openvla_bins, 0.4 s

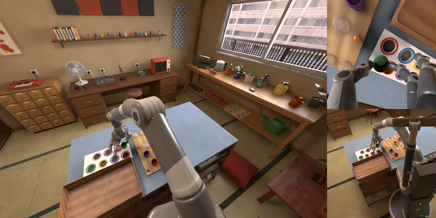R -305 267 895, -2 81 59, -63 45 -63, 42, tips 0 -34 176, 30 95 176, 0 31 178, -30 97 176. Base. Camera 854, 0 -79 -61

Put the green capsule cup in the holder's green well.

66 156 92 129 146 142 45 128 128 128 128 128 128 128 128 128 128 128 128 128 128 128
